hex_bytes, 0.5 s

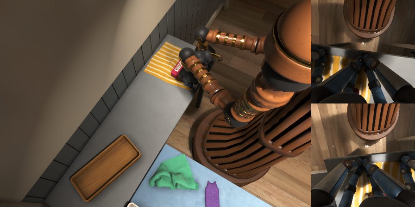R 223 1325 828, 16 98 -12, -98 15 -13, 8, tips 0 -15 182, 10 -1 184, 2 13 180, -8 -3 181. L 145 1324 707, 19 98 -9, 35 -15 -93, 8, tips 0 14 185, 10 1 184, 1 -14 181, -8 3 183. Base. Camera 1347, -6 91 41, 100 6 0

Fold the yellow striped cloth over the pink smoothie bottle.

8008057E6800800800FFF8008837BF75580279C8027567A68B87FC7A17FE7FA7E4800800800FFF8007817BC7397FF7988018AB78E8B37FD7A07FC8007FF
